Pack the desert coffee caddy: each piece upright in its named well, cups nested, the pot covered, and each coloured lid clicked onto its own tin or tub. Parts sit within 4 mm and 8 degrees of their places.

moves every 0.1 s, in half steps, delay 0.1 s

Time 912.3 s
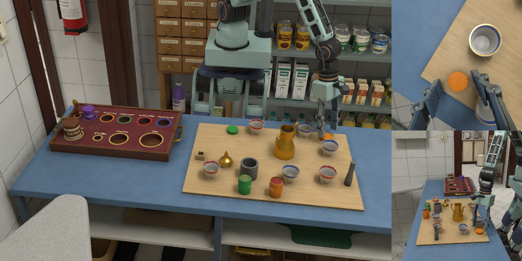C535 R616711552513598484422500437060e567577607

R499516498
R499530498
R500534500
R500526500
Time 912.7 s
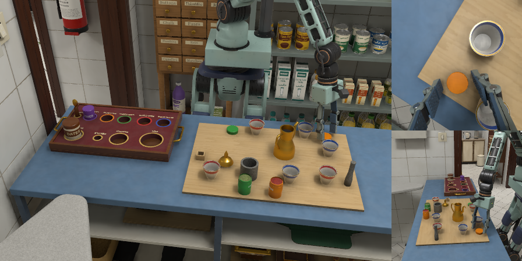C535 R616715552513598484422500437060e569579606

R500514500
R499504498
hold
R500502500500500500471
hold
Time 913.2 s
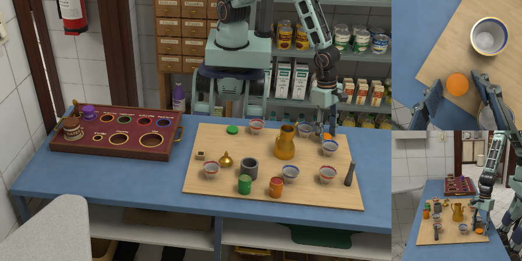C535 R616717552513598484422500437060e570580604

hold
hold
hold
hold
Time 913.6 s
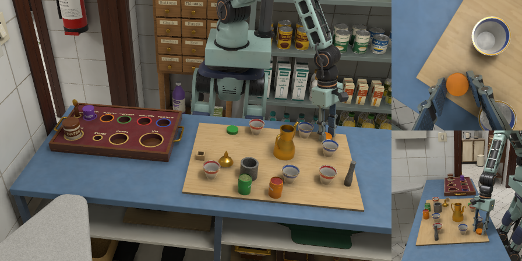C535 R617717552513598484422500437042e570580604

R497500497498502501500
R495480495
R494454491500502500500
R484428479500506500500
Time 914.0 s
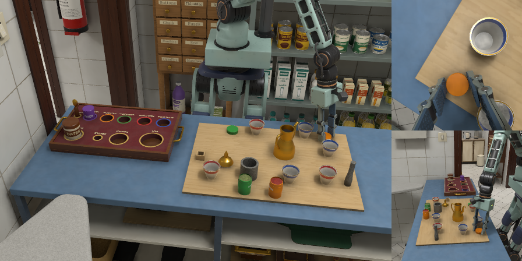C535 R616716552513598483422500438041e569579605

R469416463500510500500
R454424446502510499500
R445440434502510499500
R438454423500512500500
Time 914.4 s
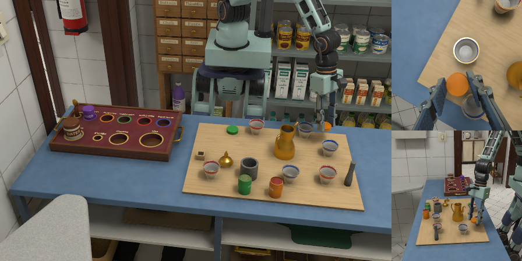C535 R610700544512598482418500442041e561573609

R435466420500512500500
R430476415500512500500
R430484415500510500500
R432490417498510501500
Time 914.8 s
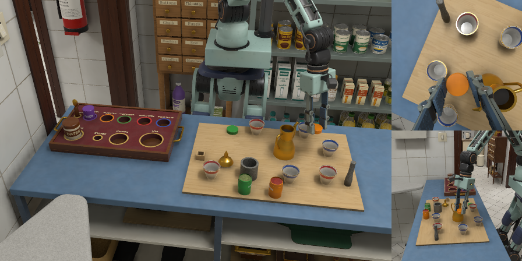C535 R596692527511598482414500450041e553575604

R434494416498512501500
R432500415498512501500
R432504415498510501500
R430508415498510501500
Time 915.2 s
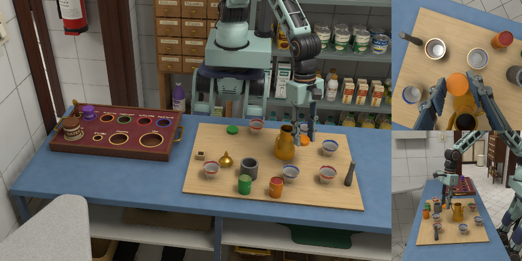C535 R583690511509598482410500456041e548582595

R432512417498512501500
R432520417498512501500
R440526425498510501500
R456528444498506501500
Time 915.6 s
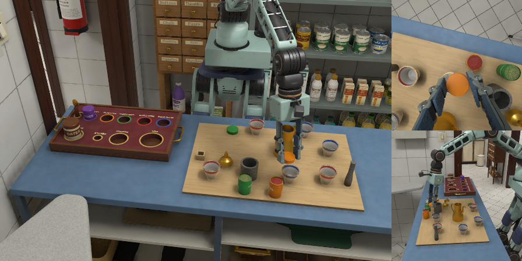C535 R567693490507598481406500465041e544596585

R474526464498504501500
R488516485
hold
hold
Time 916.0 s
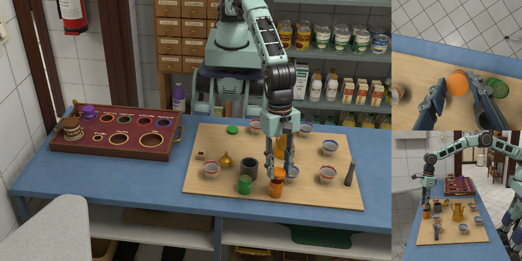C535 R560698481507598481405500468041e542607579

R500498500
hold
hold
R500506500
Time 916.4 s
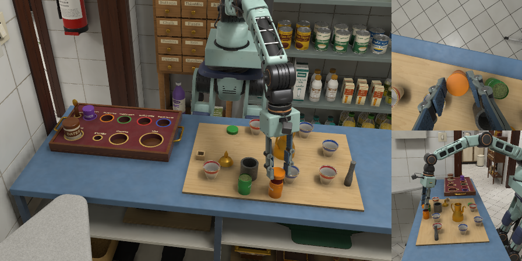C535 R560698481506598480405500468041e542607579

R502510499
R501512498
R500512500
R500512500
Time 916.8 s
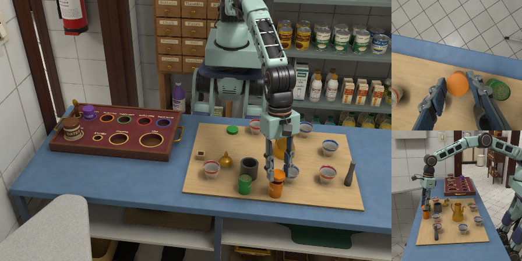C535 R560700481506598480405500468041e543608579

R500510500
R499510498
R499510498
R500512500
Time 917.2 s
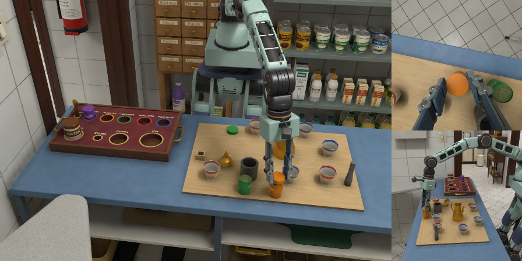C535 R560702481506598480405500468041e543609579

R500512500
R500512500
R500512500
R500512500
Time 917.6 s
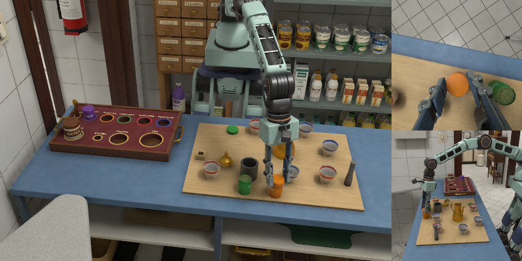C535 R560705481506598480405500468041e543610578

R500510500
R500500500
hold
hold
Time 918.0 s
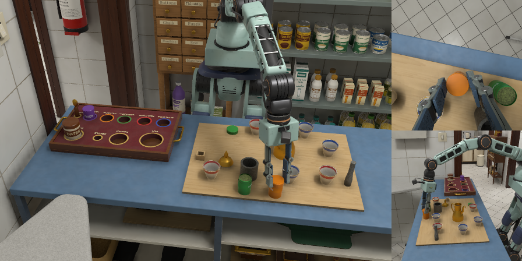C535 R560706481506598480405500468041e543610578

hold
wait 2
R500500500500500500511
hold
hold
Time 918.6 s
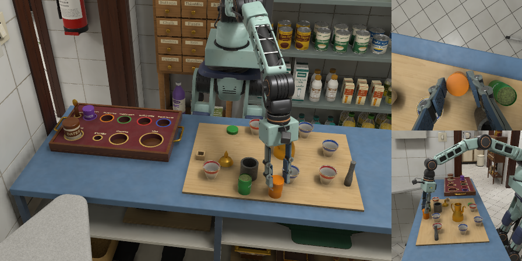C535 R560706481506598480405500468045e543610578

hold
R499496498
R501484496
R502476493
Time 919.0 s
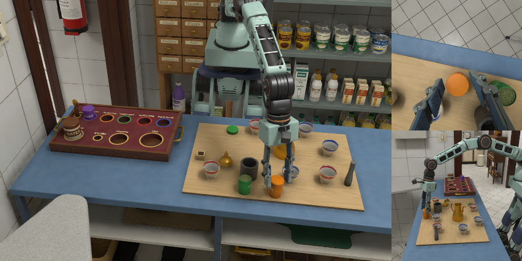C535 R560705481506598480405500468053e543610578

R503482495
hold
hold
R500500500500500500470
hold
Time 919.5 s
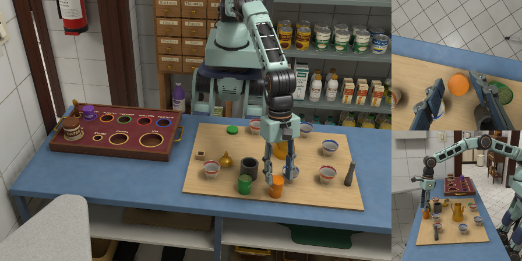C535 R560702480506598480405500468053e543610578

hold
hold
hold
hold
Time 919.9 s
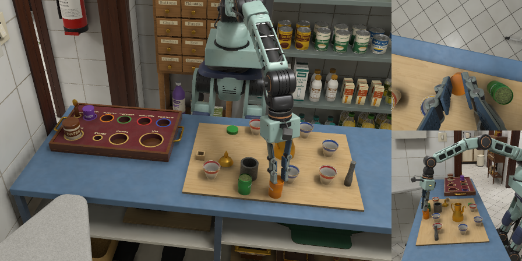C535 R560702480507598480405500468023e543610578

R498506501
R498520501
R500534500
R500548500
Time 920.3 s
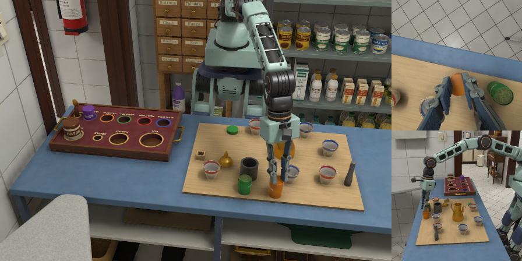C535 R560703480507598479405500468023e543611578

R500558500
R501560502
R501560502504500501497
R501560502504500501508
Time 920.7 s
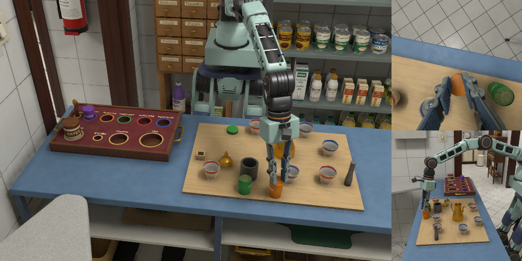C535 R560703480507597478405499468023e543611578

hold
R501560502504500501510
R499560502504500501490
R499558502504500501490
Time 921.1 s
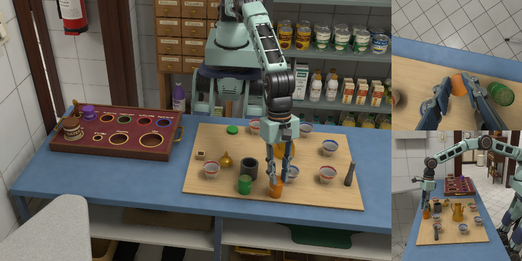C535 R560704480507597478405499468032e543612578

R499556502504500501490
R499558502504498501490
hold
R499560502504500501500
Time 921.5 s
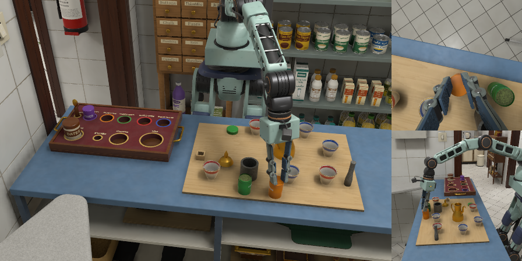C535 R560703480507597478405499468023e543612578

hold
hold
R499526502
R499498502504500501533
R500494500
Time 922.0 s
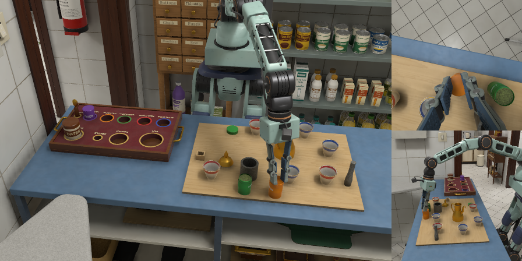C535 R560703480507598479405499468022e543611578

R501494502
hold
hold
hold
